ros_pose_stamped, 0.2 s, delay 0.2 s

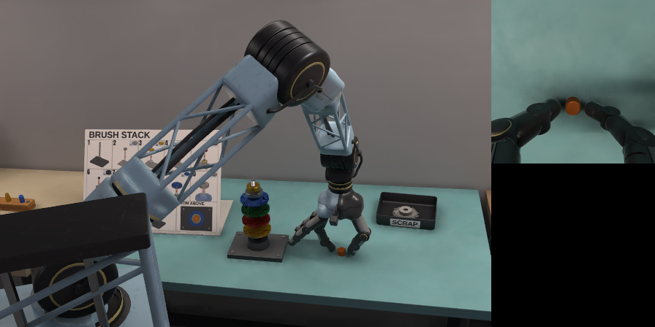R 435 -594 28, 0 0 -100, 52 85 -1, 31, tips 0 -29 175, 30 124 157, 0 26 178, -30 124 158. Camera -808 -192 975, 88 -12 -47, -18 -98 -8
pose: {position: {x: 0.4345, y: -0.5940, z: 0.0278}, orientation: {x: -0.271, y: -0.962, z: 0.003, w: 0.001}}
gripper: {position: 0.0309}
thumb: {thumb_x: 0.0000, thumb_y: -0.0286, thumb_z: 0.1755}
index: {index_x: 0.0303, index_y: 0.1245, index_z: 0.1569}
middle: {middle_x: 0.0000, middle_y: 0.0255, middle_z: 0.1781}
ring: {ring_x: -0.0303, ring_y: 0.1237, ring_z: 0.1579}

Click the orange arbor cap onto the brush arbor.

pose: {position: {x: 0.4348, y: -0.5945, z: 0.0252}, orientation: {x: -0.271, y: -0.962, z: 0.004, w: 0.000}}
gripper: {position: 0.0171}
thumb: {thumb_x: 0.0000, thumb_y: -0.0221, thumb_z: 0.1754}
index: {index_x: 0.0303, index_y: 0.1242, index_z: 0.1575}
middle: {middle_x: 0.0000, middle_y: 0.0175, middle_z: 0.1781}
ring: {ring_x: -0.0303, ring_y: 0.1253, ring_z: 0.1566}
